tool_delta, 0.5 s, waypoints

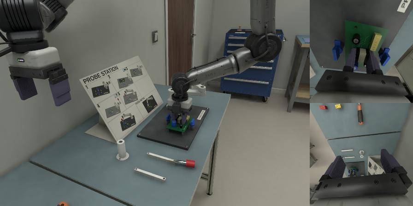R -256 177 421, 0 100 0, -93 0 37, 94. L 90 468 776, 0 100 0, 89 0 -45, 29. Base. Camera 523, -2 44 90, 100 4 0

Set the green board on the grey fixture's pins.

R500500500 L500500501500500500511 B500500500
